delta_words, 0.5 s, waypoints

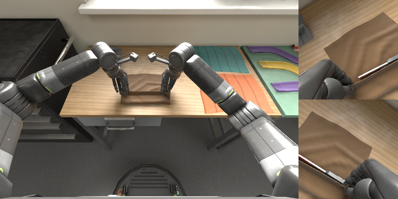R 68 518 393, -17 87 -46, 1 47 88, 0, tips 13 44 123, 19 53 126, 3 52 126, -12 46 120, -27 87 110. L -113 518 393, 16 87 -46, 0 -47 -88, 0, tips 15 -44 125, 20 -54 127, 3 -50 126, -12 -44 120, -28 -49 110. Base. Head 0 52. Camera 1336, 0 83 56, 100 0 0

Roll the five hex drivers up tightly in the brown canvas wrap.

R down 2 away 13 tipnear 7t506526487i500481492m502490494r500500500l499501500 L down 2 away 14 tipnear 7t505468485i499521491m502511494r499500500l500500500 B500500500 E499500
